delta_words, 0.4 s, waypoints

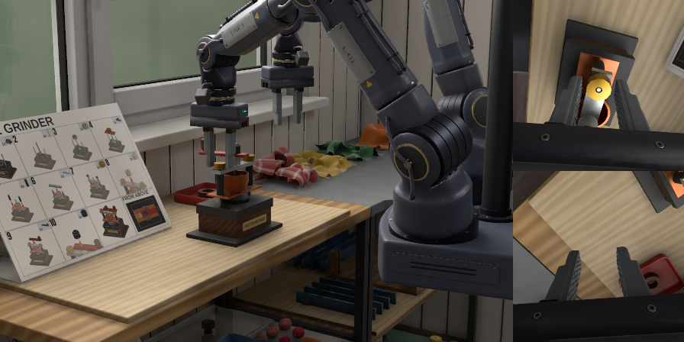R 70 286 1839, 0 100 0, -91 0 -41, 36. L -76 343 1643, 0 100 0, -91 0 40, 33. Base. Camera 520, 0 22 98, 100 0 0

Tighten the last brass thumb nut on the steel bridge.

R right 0 L right 0 ccw 52 B500500500
